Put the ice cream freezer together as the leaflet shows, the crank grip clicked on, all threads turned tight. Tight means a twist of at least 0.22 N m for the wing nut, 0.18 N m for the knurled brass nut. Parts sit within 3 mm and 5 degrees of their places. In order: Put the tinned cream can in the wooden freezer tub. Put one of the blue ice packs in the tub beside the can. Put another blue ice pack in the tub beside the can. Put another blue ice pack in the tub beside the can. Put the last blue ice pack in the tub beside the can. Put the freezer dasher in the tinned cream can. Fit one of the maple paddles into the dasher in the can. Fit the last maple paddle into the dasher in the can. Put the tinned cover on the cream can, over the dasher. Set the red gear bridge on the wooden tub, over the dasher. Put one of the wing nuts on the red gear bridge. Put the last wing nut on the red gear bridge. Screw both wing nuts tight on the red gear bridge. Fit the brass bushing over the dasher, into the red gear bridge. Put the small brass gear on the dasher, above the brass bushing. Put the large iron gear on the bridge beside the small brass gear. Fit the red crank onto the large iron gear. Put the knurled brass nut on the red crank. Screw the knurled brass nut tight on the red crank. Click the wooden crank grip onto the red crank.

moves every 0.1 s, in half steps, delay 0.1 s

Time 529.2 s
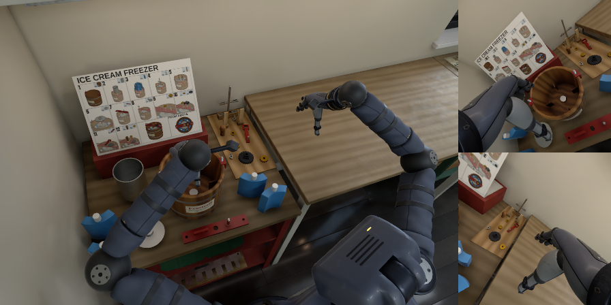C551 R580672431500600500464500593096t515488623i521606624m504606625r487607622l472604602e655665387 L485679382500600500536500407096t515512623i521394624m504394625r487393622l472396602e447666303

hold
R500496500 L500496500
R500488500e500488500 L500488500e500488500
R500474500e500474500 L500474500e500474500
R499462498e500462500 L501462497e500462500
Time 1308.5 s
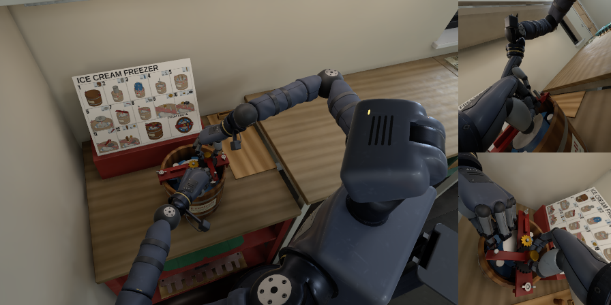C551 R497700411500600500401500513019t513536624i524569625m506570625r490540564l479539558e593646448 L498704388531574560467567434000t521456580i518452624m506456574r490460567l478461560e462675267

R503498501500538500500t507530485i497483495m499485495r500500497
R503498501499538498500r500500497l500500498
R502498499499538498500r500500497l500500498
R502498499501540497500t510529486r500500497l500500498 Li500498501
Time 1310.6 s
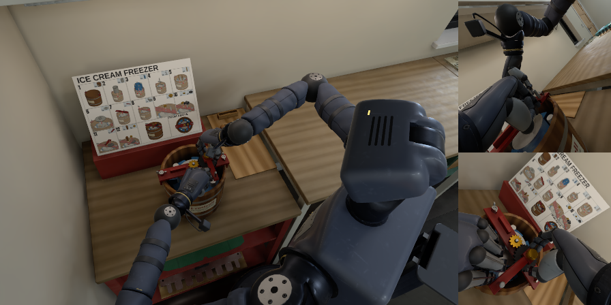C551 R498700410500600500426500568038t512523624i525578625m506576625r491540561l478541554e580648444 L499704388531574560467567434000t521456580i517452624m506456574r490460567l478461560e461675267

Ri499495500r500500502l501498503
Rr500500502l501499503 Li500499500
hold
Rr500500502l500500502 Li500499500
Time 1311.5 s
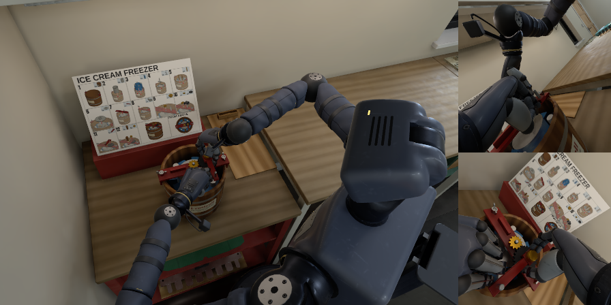C551 R496700410500600500426500567038t515521625i524573625m506573625r491540566l478539560e579648444 L499704388531574560467567434000t521456580i518453624m506456574r490460567l478461560e461675267

R499498503499414498500e561492519
R503500503500406500500e563490519
R503500503499410503500e544478512
R500500500499416503500
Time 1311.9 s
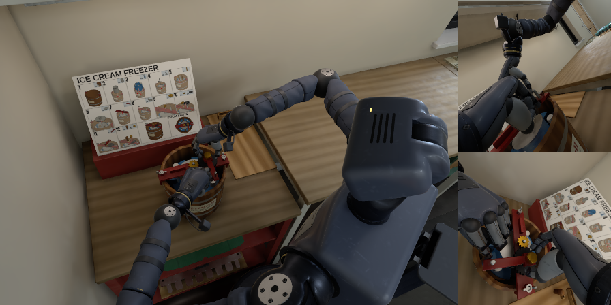C551 R496700411501600500400501506037t515521625i524573625m506573625r491540566l479539560e590644448 L499704388531574560466567434000t521456580i518453624m506456574r490460567l478461560e462675267

R497498499499422503500 Li499499500
R498496501499428503500t500504500i500497500m500497500
R505498503500452500500t500506500i500495500m500495500
R509500503500480500500i500495500m500495500
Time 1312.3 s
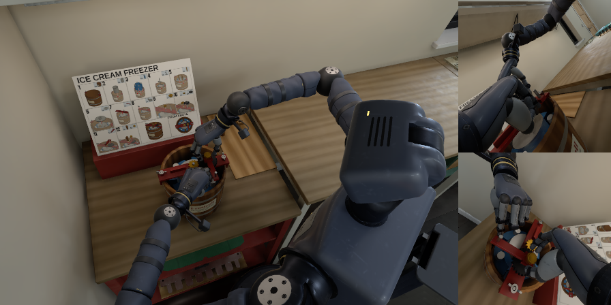C551 R496699411500600500408500461034t515522625i524571625m506571625r491540566l479539560e592644448 L499704388531574560467567434000t521456580i518454624m506456574r490460567l478461560e461675267

R507502502t500505500i500495500m500495500 Li500498501
Rt500505500i500495500m500495500
Rt500505500i500499500m500500499
R503502501500502500500t500505500m500501500
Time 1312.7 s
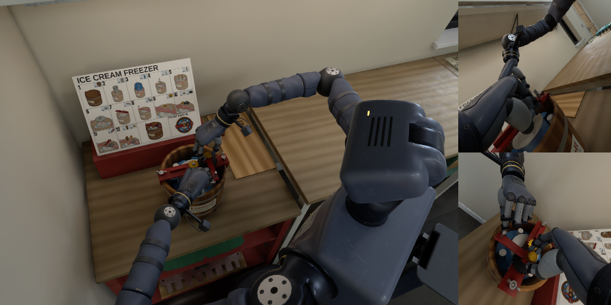C551 R496699411500600500410500457023t515529625i524567626m506567626r491540566l479539560e593645448 L499704388531574560467567434000t521456580i518453624m506456574r490460567l478461560e461675267

R504502501500512500500t500501500i499498500m500499500
R504500501500522500500t501511497i499491498m500492498r499500499l500500499
R504500501500528500500t503523491i498484496m499485495r500500497l501500497
R504500501500530500500t504533485i497479493m499481492
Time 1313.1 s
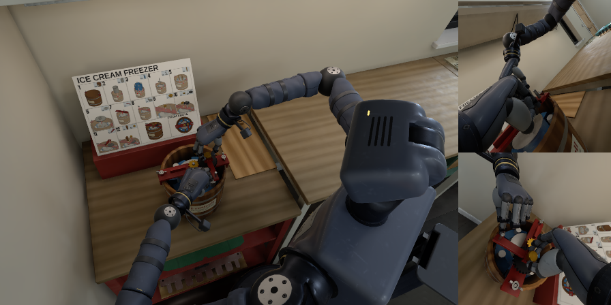C551 R497700411500600500405500469019t515533624i525567626m506568626r490540565l479539559e594644448 L499704388531574560467567434000t521456580i518452624m506456574r490460567l478461560e461675267

R504500501500532500500t504531485i497481493r500500497l501501497e504490501
R505498503500532500500i496480493m500480491r500500497l501501497
R503500503502530499500t507530486m500479491r500500497
R503500503502530499500r500500497l500500498
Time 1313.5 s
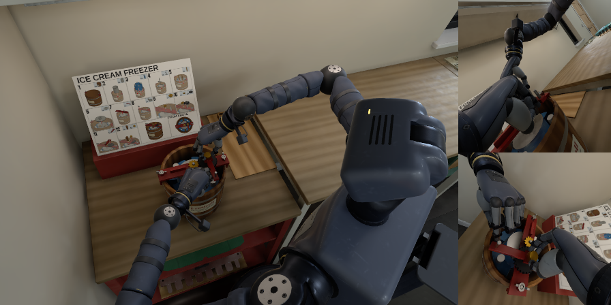C551 R497700411500600499401500488017t511536623i525565626m507569626r490540561l479540555e594643448 L499704388531574560467567434000t521456580i518452624m506456574r490460567l478461560e462674267

R503500503500532500500t510529486r500500497l500500498
R504500505500532500500
R504500505500522500500t513530486i496483494m498477490r500501498l500501498
hold
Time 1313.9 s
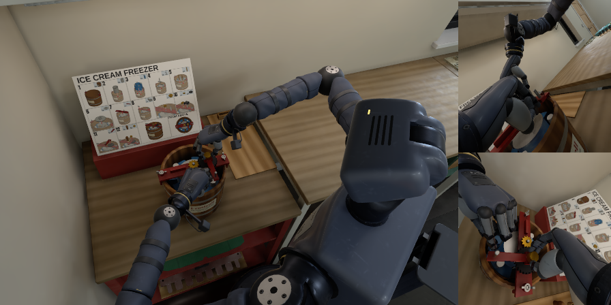C551 R497699410500600499400500509016t510536623i525563625m508570627r491540558l479540553e592643448 L498704388531574560467567434000t521456580i518452624m506456574r490460567l478461560e462675267

hold
Rt510529487m497476489r499501499l500501499
R506510511501504497500t502523489m497476489
R508510510501516497500e496494499
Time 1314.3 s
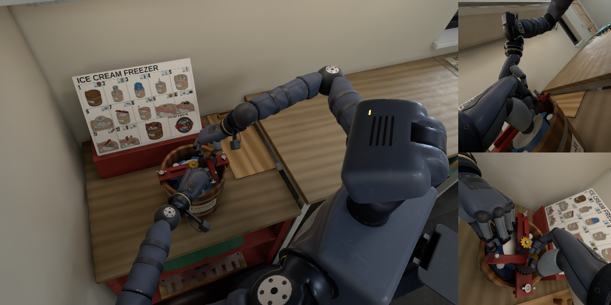C551 R497698410499600499401499511009t520540622i523560624m508568626r490541557l479541551e592643448 L499704388531574560467567434000t521456580i518452624m506456574r490460567l478461560e462675267

R507510508501530497500t500526487i498486495m498479492r500502499
R507510508501538497500
R508510510501538497500
R508510510501528497500
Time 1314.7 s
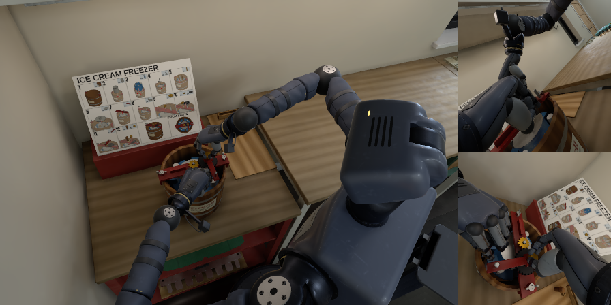C551 R496698409499600500405499530008t517540622i524558624m507568626r490543556l478542551e589642447 L498704388531574560467567434000t521456580i518452624m506456574r490460567l478461560e462675267

hold
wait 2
Rt502515494i498493498m499487496
Rt500501500i500499500m500498500
Rt500498500i500501500m500501500
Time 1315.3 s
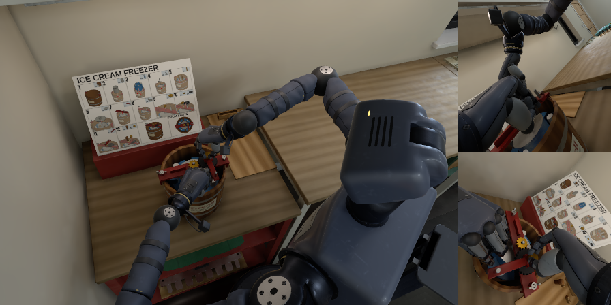C551 R496698409499600500407499537008t516540622i524557625m508569626r490543556l478542551e587643447 L498704388531574560467567434000t521456580i518452624m506456574r490460567l478461560e462675267

Rt500497500i500503500m500502500
Rt499496500i500504499m500503499
Rt498488501i500508500m499505499r500499502l500499501
R506510511t498482502i500513501m498508499r500500504l500499503
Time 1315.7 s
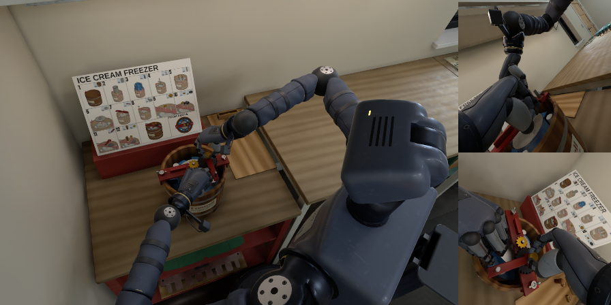C551 R497698409499600500407499538016t516537622i525561624m508573626r490543556l478542551e587643447 L499704388531574560467567434000t521456580i518452624m506456574r490460567l478461560e462675267

Ri499513501m498505500r500499503l500499503
Rt500492501i498509500m499500500r500498506l501499505
Ri498504500m500495500r500498505l500499503
Ri499498500r500499505l500500503
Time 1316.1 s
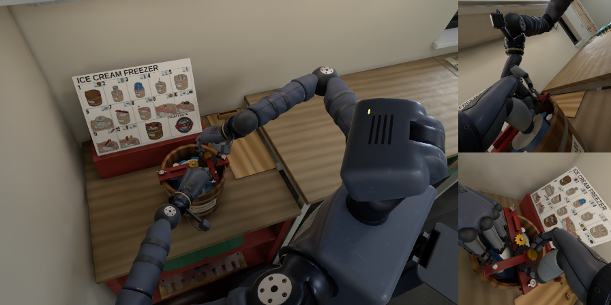C551 R498700411500600500408500538041t515521624i524576625m506577626r490541562l479540556e588643447 L499704388531574559466567434000t521456580i518452624m506456574r490460567l478461560e462675267

Ri500496500r500500502l500500502 L499500498
Rr500500502
Rm500499500
Rl500500501
hold
